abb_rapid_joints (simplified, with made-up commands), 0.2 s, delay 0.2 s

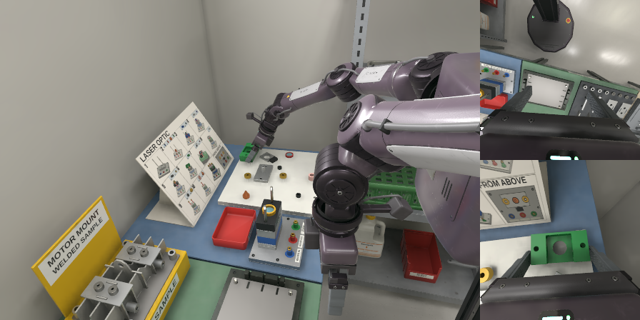R joints 60 58 -102 30 -23 23 -85, 550 -685 19, 49 -10 -87, -21 -98 0, 110. L joints 151 34 -129 139 -54 32 -172, 323 131 303, 0 0 -100, 0 100 0, 110. Torso joints 827. Base. Camera 387 491 782, 15 -82 -56, -99 -12 -9
T_ROB_R: MoveAbsJ [60.5,58.3,-102.2,29.7,-22.7,23.3,-84.5], v10, fine, tool0;
T_ROB_R: g_MoveTo 110.0;
T_ROB_L: MoveAbsJ [150.8,34.1,-129.3,139.0,-54.1,31.8,-172.2], v10, fine, tool0;
T_ROB_L: g_MoveTo 110.0;
Set_torso [827.4];
Set_base [0.0,0.0,0.0];

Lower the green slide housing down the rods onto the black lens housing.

T_ROB_R: MoveAbsJ [60.6,58.0,-102.3,29.2,-22.9,23.7,-84.5], v10, fine, tool0;
T_ROB_R: g_MoveTo 65.9;
Set_base [-0.1,-0.1,0.0];
